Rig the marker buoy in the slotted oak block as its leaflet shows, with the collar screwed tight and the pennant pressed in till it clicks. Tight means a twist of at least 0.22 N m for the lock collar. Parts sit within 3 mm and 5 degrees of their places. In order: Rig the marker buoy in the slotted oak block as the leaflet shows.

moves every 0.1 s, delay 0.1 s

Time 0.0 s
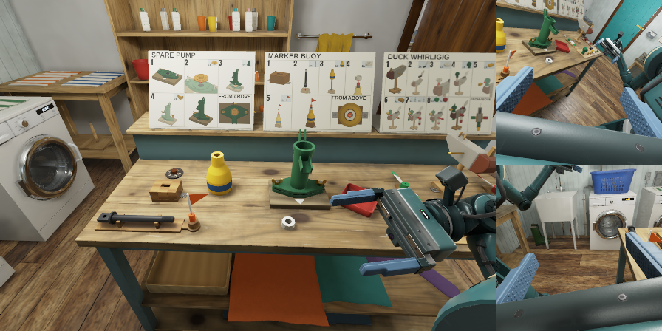C534 R541569314401507491490485598110e600601253 L417544293587517545548470418110e384583212 E480534

hold
R500497500 L500497500
R500490500e500491500 L500490500e500491500
R500482500e500482500 L500482500e500482500
R500477500e500477501 L500477500e500477500
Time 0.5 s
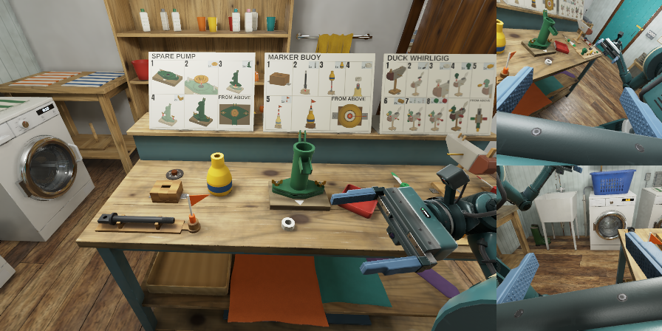C534 R541568314401507491490485598110e600601254 L417543293587517545548470418110e384583212 E480534

R500476500e501478501 L500477500e499477500
R500479500e500479500 L500479500e500479500
R500486500e498483498 L500486500e502484499
Re498492498
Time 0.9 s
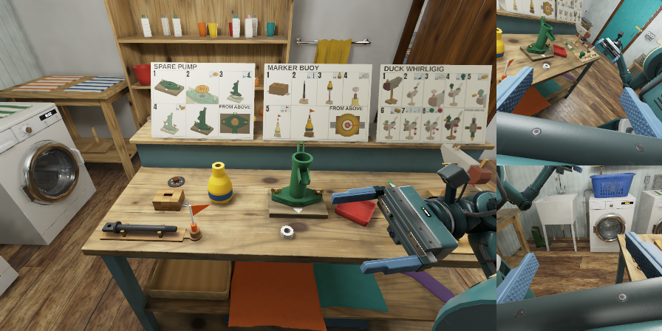C534 R541568314401507491490485598110e600602254 L417543293587517545548470418110e384584213 E480534

R500500500
hold
hold
hold
B501499498
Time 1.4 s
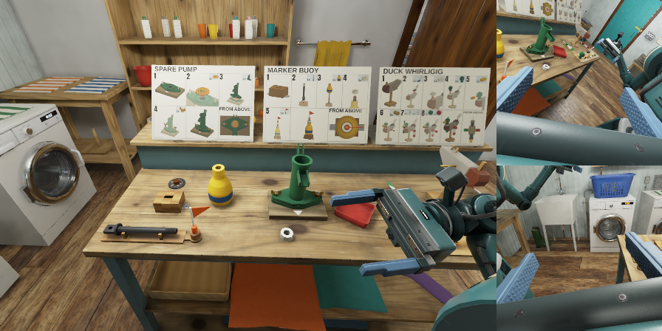C534 R541569314401507491490485598110e600601253 L417544293587517545548470418110e384583212 E480534

B504495491
B509488480
B515480469
B520473459
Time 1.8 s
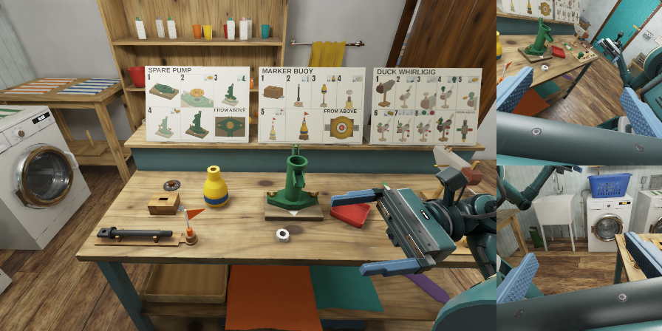C533 R541569314401507491490485598110e602601254 L417544293587517545548470418110e385583216 E480534

B523469451
B525466446
B525465445
B525465446
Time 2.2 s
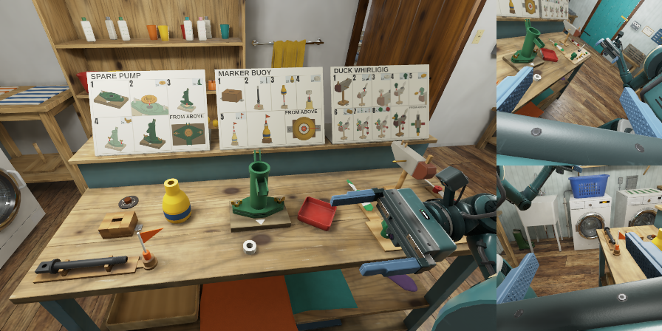C534 R541569314401507491490485598110e602601253 L417544293588517545548470418110e385583217 E480534

B523468449
B520473456
B516478464
B511485475
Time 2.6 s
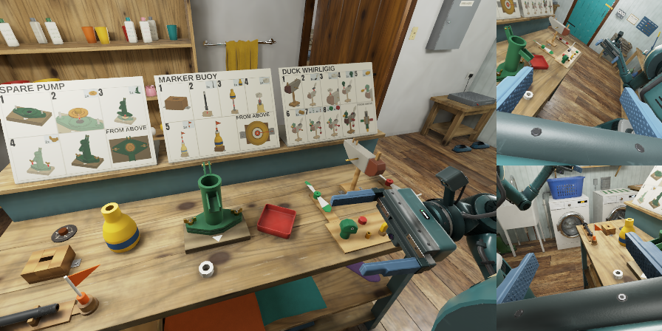C534 R541569314401507491490485598110e601601253 L417544293588517545548470418110e384583214 E480534

B506493487
hold
hold
hold
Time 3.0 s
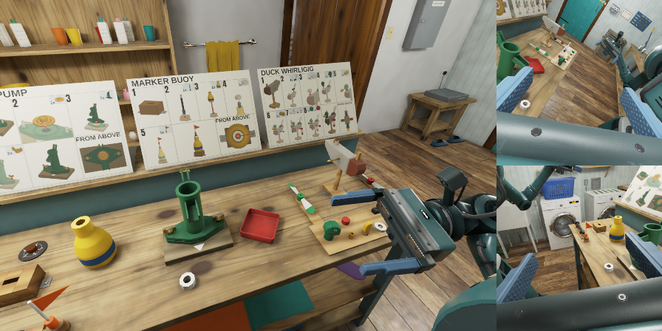C534 R541569314401507491490485598110e600601253 L417544293588517545548470418110e384583212 E480534

hold
hold
hold
hold
E509501
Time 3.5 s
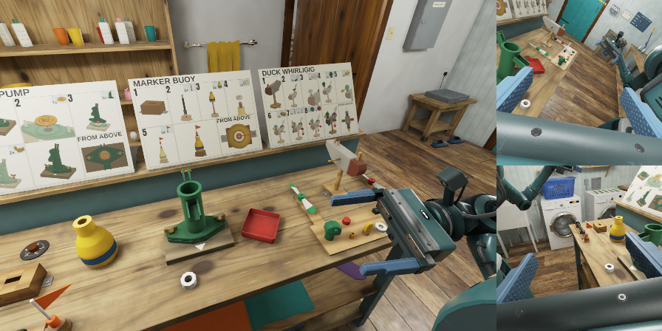C534 R541569314401507491490485598110e600601254 L417544293587517545548470418110e384583212 E480534

E532503
E565507
E599510
E624512
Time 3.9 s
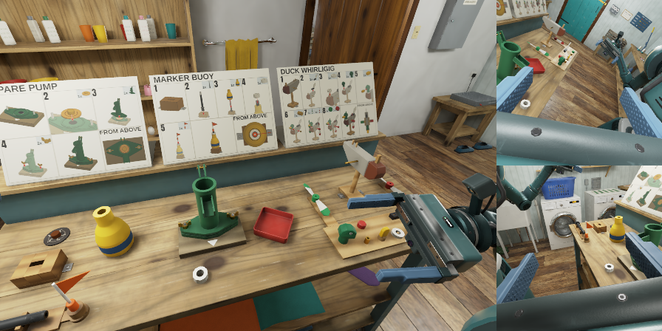C535 R554569307400507507506485599110e602601238 L428543306594517531535470411110e383583232 E489535

E637514
E634514
E618512
E589509
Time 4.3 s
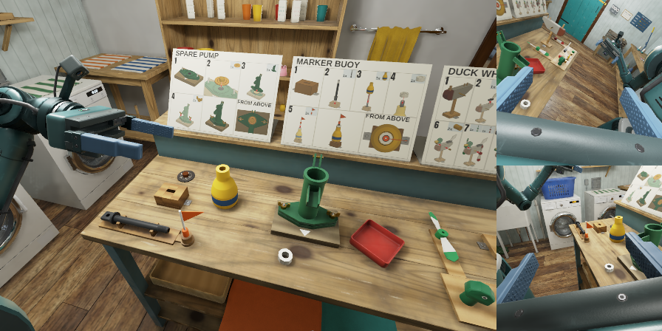C537 R584568274416507554552485584110e594600190 L473543333597517482488470405110e398582290 E518538

E553505
hold
hold
hold
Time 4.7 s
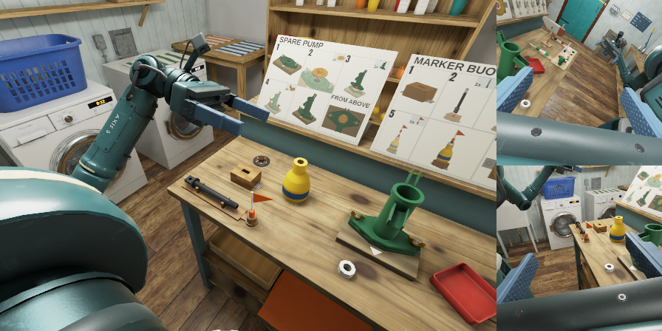C539 R593567247436507577575485564110e576599164 L506542337587517453460470414110e420582319 E536540

hold
hold
hold
L498506503502500502460
L495514507504501504460
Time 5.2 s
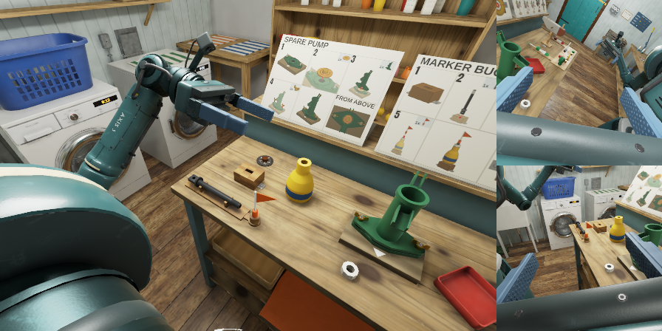C539 R593567247437507577576485564110e576599164 L506542337587517453459470414110e421582320 E536540

L491525513506502508460
L488535518509503511460
L486541522511503514460
L485543523512503515465
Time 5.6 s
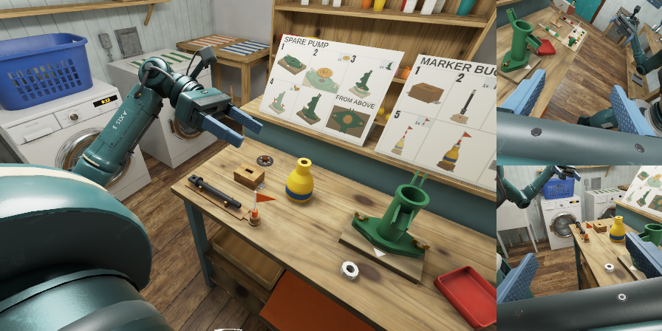C539 R593567247437507577576485564110e576599164 L501556345581536454460475412072e418578321 E536540

L484543524512503515500
L484542524512503514500
L484541524512503514500
L484540523512504515500
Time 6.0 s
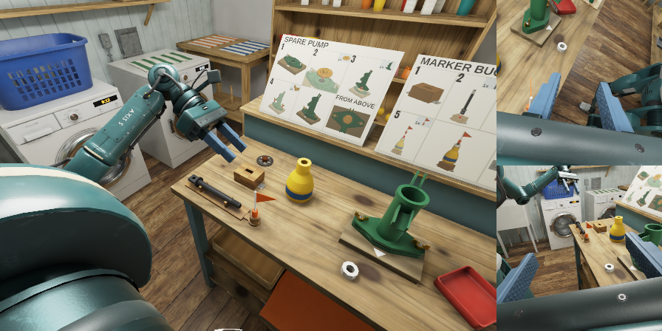C539 R593567247437507577576485564110e576599164 L495575355569560459461483410046e416573323 E536540

L484538522513504515500e495484506
L485535522513503514500e495485505
L485532521513503514500
L486530520512503515500
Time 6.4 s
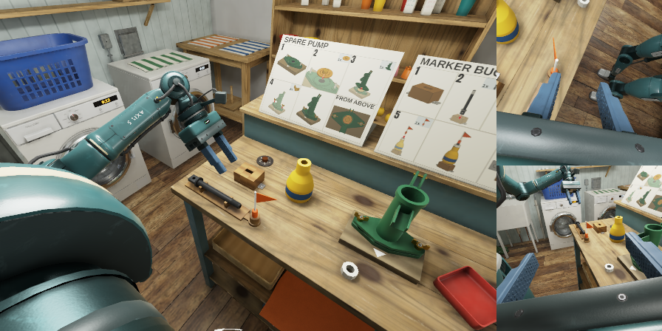C539 R593567247437507577576485564110e576599164 L488590365552580468459491409046e416569325 E536540

L486527519512503515500
L486525518512503514500
L487523517512503514500
L487521517513503514500
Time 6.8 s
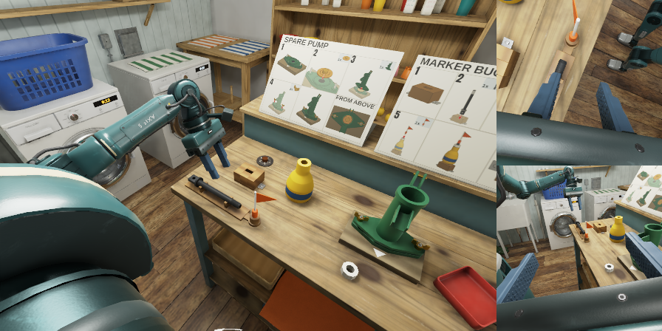C539 R593567247437507577576485564110e576599164 L482602372532593481456497410046e417567327 E536540

L488518516513503514500
L488516515512503514500
L488515515512503514500
L488515516512503514500
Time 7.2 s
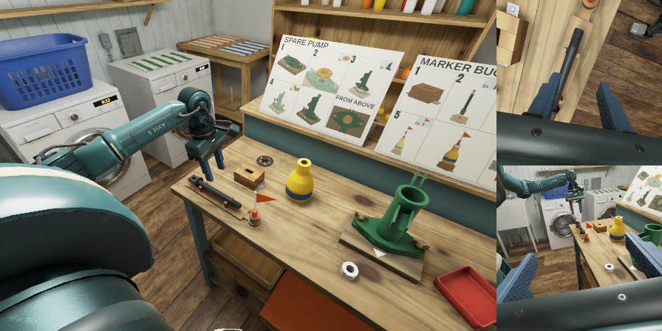C539 R593567247437507577576485564110e576599164 L477608378513599496453503412046e418567328 E536540

L489514515512503514500
L489513515513503514500
L489514515513504514500
L488514515512504514500
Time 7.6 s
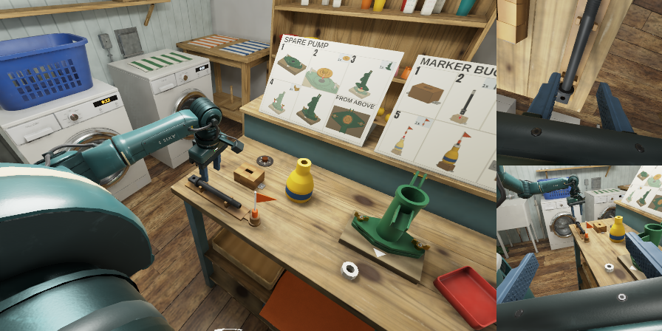C539 R593567247437507577576485564110e576599164 L472615385492599514448508415046e419567329 E536540

L489512515511503513500
L490510513511503512500
L493508509508502509500
L496506506505501506500
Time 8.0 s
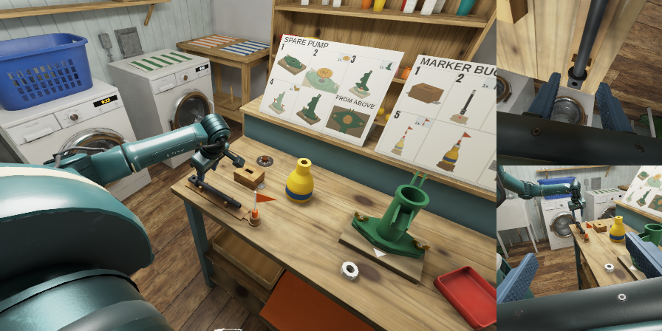C539 R593567247437507577576485564110e576599164 L467620391474592531442510420046e422569329 E536540

L498503503
L499501501501500501500
hold
hold
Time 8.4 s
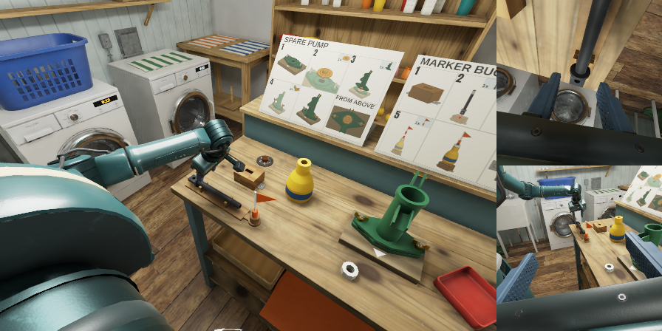C539 R593567247437507577576485564110e576599164 L467621392472590533441511420046e422569329 E536540

L500503500500500500490
L500508500
L501515500e503509497
L501520500
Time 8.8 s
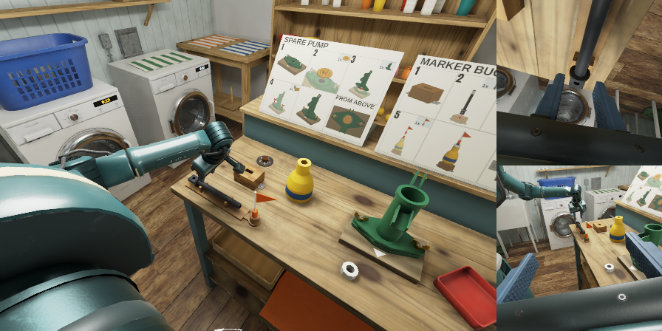C539 R593567247437507577576485564110e576599164 L467624392471590533441511420036e423571329 E536540

L501524500
L501526500
L501526500
L501523500
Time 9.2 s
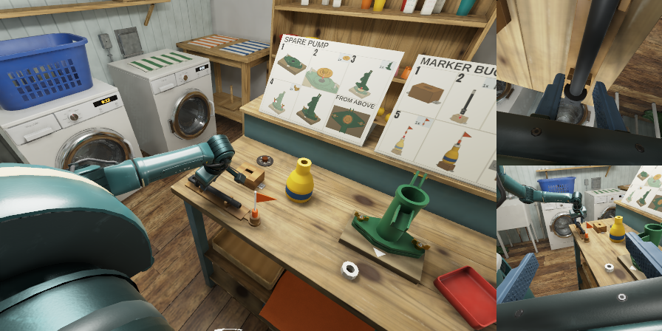C539 R593567247437507577576485564110e576599164 L467635392471590533441511420036e425575328 E536540

L501517500
L501511500
hold
L500501500
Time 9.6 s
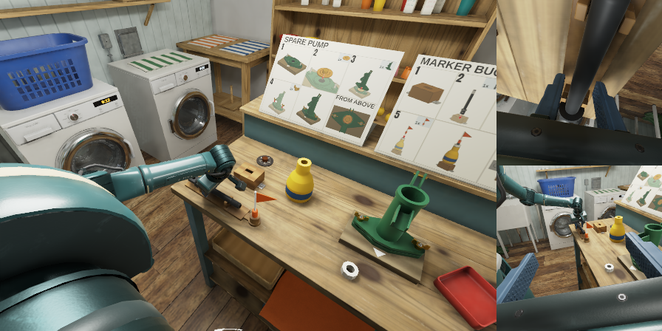C539 R593567247437507577576485564110e576599164 L467640392471590533441511420036e426577327 E536540

L500500500499500500464
hold
hold
hold
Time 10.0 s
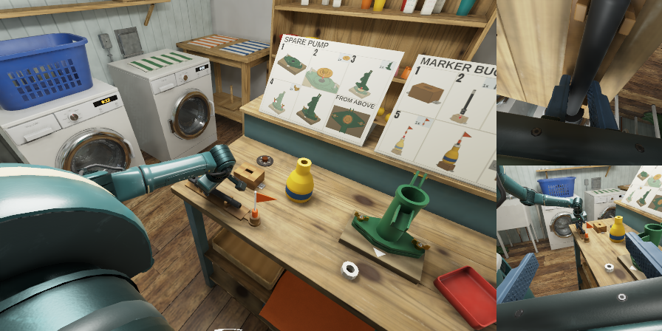C539 R593567247437507577576485564110e576599164 L467640392471590532441510420019e427577327 E536540

hold
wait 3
L500491500
L501482501
L502470502501498498500
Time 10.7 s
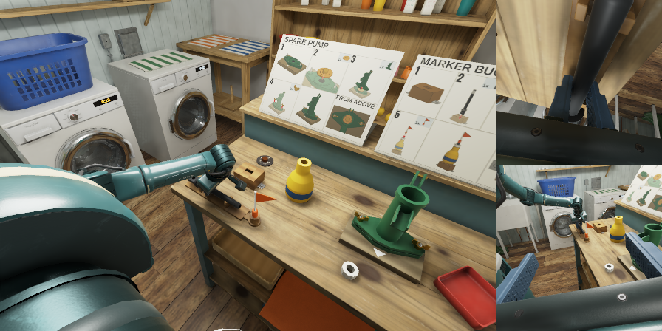C539 R593567247437507577576485564110e576599164 L467638392471590532441510420019e426575328 E536540

L505463502501496495500
L509462504501493490500
L513466506502491487500
L515468508502490485500e500497502
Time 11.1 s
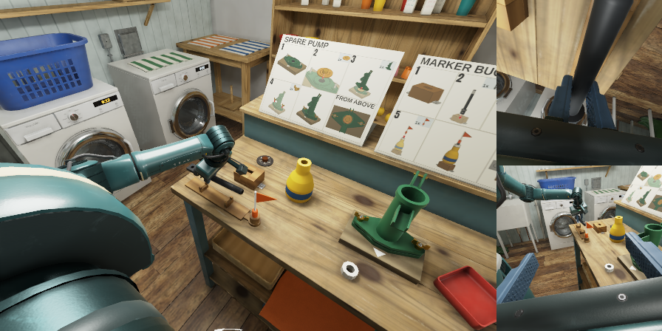C539 R593567247437507577576485564110e576599164 L470625393477592532447516417019e424572329 E536540

L515468508502489485500
L516469507502489485500
L516468508503489484500
L516467508503489484500
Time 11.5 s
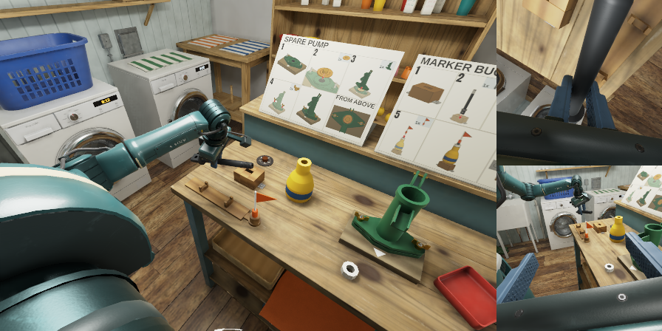C539 R593567247437507577576485564110e576599164 L476611396492594533466528410019e424570330 E536540

L515467508503489484500
L516468508502489484500
L517467508502489484500
L516467508502489485500
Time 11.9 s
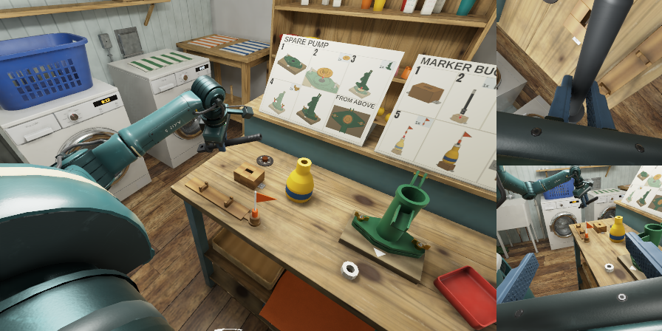C539 R593567247437507577576485564110e576599164 L484595400511592537492538408019e426568332 E536540

L516468508503489485500e509502503
L514471508503489484500
L511476507503489484500
L509481506502489484500
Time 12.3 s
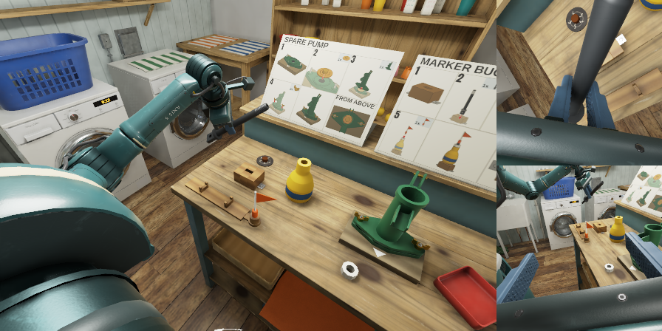C539 R593567247437507577576485564110e576599164 L489584403523588542513540409019e428569333 E536540

L508487505502489485500
L505493504503489485500
L503498503503489484500
L500504502502489484500
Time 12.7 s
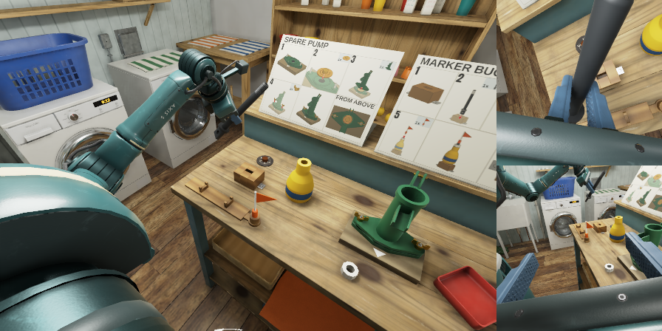C539 R593567247437507577576485564110e576599164 L493577406535579550537538415019e428571331 E536540

L498510501502489485500
L496516500503489485500e491523478
L494521498503489484500e492527474
L491526498503489485500e493528470
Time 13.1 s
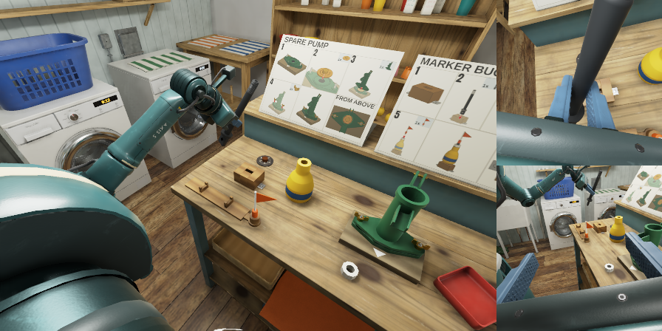C539 R593567247437507577576485564110e576599164 L492581406543568559558529424019e424579324 E536540

L490529497502489485500e496528467
L489531497502489485500e500529465
L489531497503489485500
L489530497503489486500
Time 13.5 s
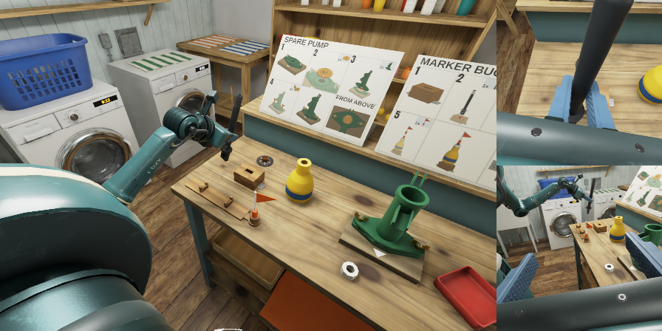C539 R593567247437507577576485564110e576599164 L488593405547555569575516436019e422591310 E536540

L490528496502490487500
L492522497501493490500
L495514498501495493500
hold
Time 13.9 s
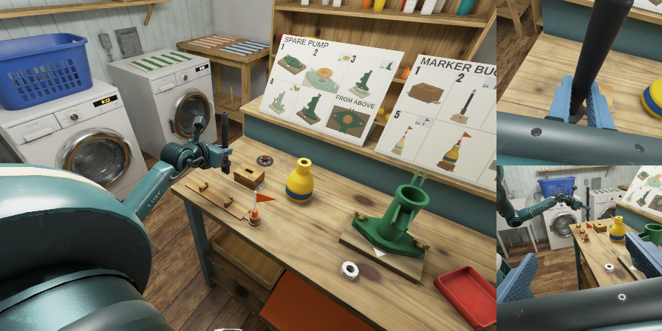C539 R593567247437507577576485564110e576599164 L484606404546543578586502448019e426602295 E536540

hold
L500499500
L500500500
L501500500
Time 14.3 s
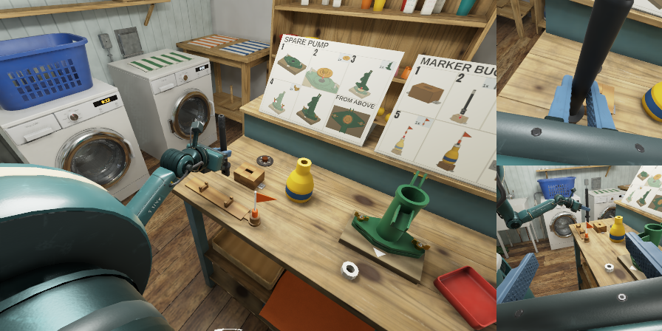C539 R593567247437507577576485564110e576599164 L483606404546542578586500450019e426602295 E536540

L504500502
L509500504
L516500507
L523500510500500499500
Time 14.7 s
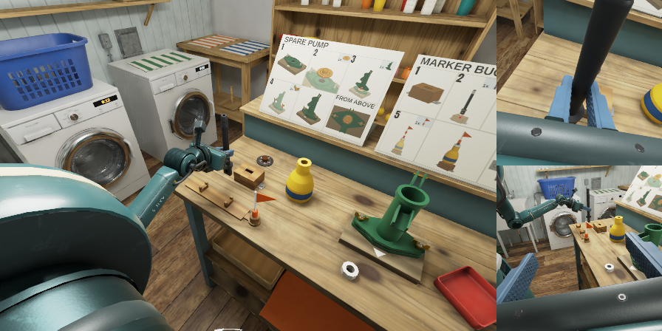C539 R593567247437507577576485564110e576599164 L486607405546542578586500450019e428602296 E536540

L528500513
L529501513
L526501511
L522502509
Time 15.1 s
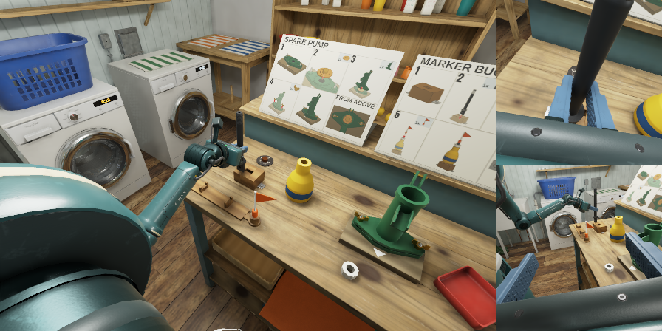C539 R593567247437507577576485564110e576599164 L497607411546542578586500450019e438603302 E536540

L515503507500501500500
L509504504
L504504502
L501506500
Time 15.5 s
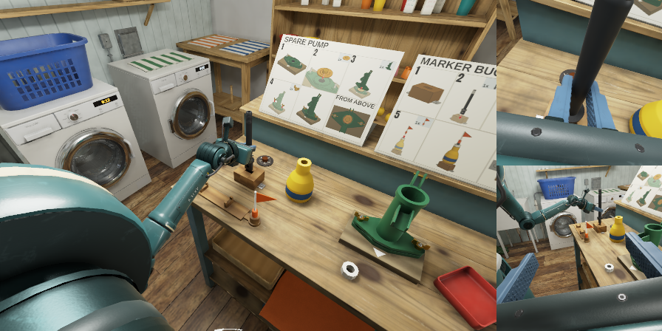C539 R593567247437507577576485564110e576599164 L503609414547542578586499449019e444603305 E536540

L500506500
L500507500
L500506500
L499505500
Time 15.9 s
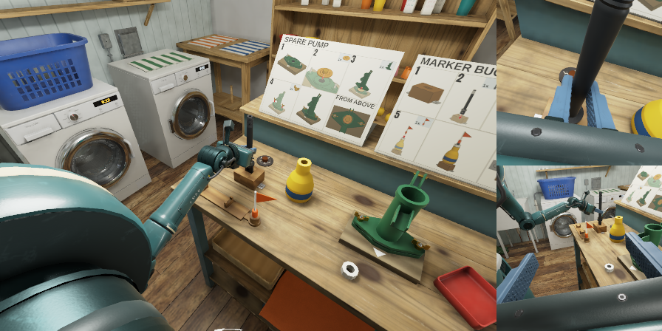C539 R593567247437507577576485564110e576599164 L503611414547542578586499449019e444604305 E536540

L499503500
hold
L500500500
hold
L500500500
L500502500
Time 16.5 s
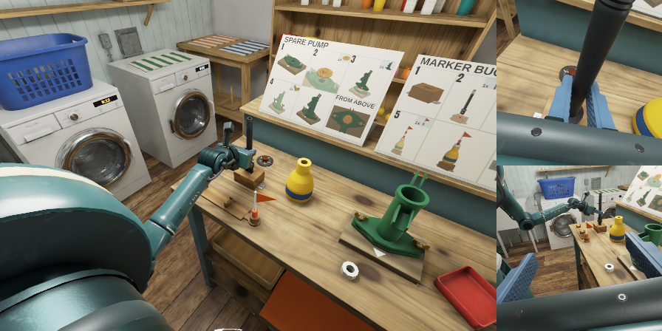C539 R593567247437507577576485564110e576599164 L503612414547542578586499449019e444604305 E536540

L500504500
L500508500
L499510500
L499511500
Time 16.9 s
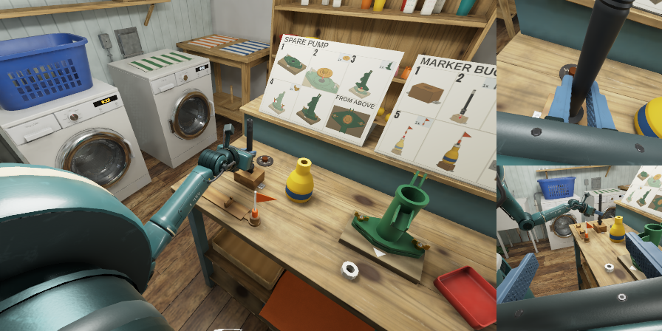C539 R593567247437507577576485564110e576599164 L503614414547542578586499449019e444604304 E536540

L500511500
L500509500
L500506500500500500513
hold
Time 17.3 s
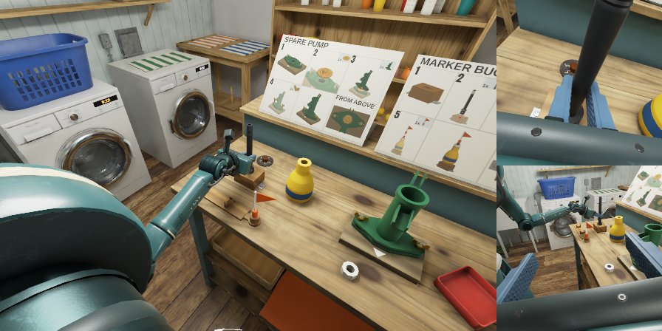C539 R593567247437507577576485564110e576599164 L503619414547542578586499449025e444604304 E536540

hold
hold
hold
hold
L497499495
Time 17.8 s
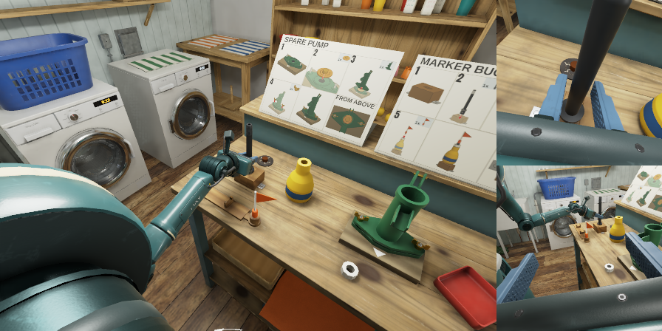C539 R593567247437507577576485564110e576599164 L503619414547542578586499449032e444604303 E536540

L493498489500500500540
L487495480500501500500
L483490474499503501500
L481483470498508502500
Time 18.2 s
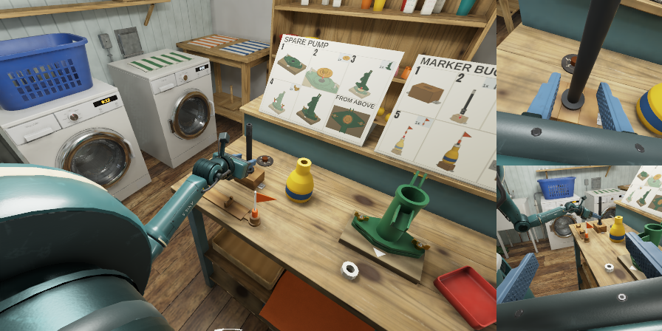C539 R593567247436507577576485564110e576599164 L498617406548542577585500447056e437605297 E536540

L486476471497513503500
L505477477496516505500
L526482483495518506500
L543487489495518506500
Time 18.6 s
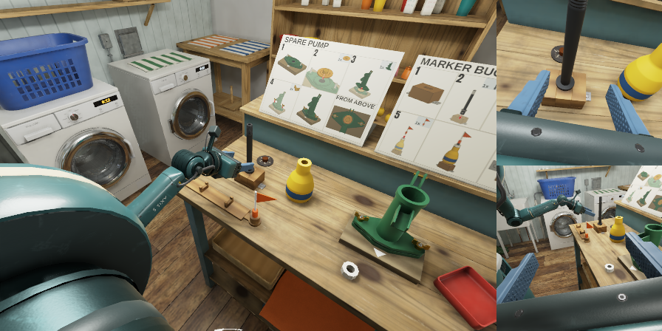C539 R593567247437507577576485564110e576599164 L500608395560550562571501430072e424598302 E536540

L551489492495518505500
L555490493496518505500
L554490494496518505500
L552490494496517505500
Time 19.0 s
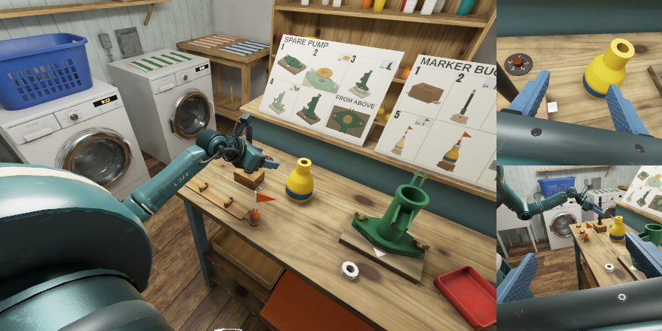C539 R593567247437507577576485564110e576599164 L520604393569557544553502415072e431594313 E536540

L548490494496516505500
L536493495497512503500
L522495497498507502500
L510498498499503501500
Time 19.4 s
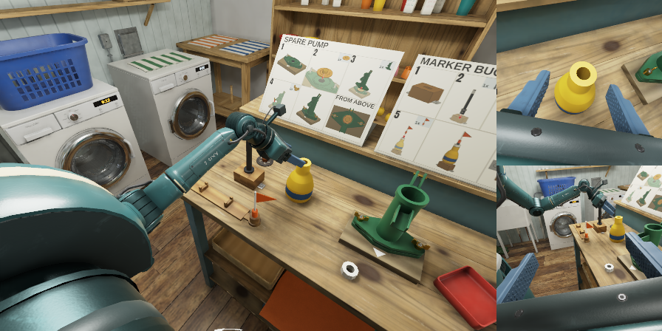C539 R593567247437507577576485564110e576599164 L538600390573564526534499406072e447588326 E536540

hold
hold
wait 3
L499500501
hold
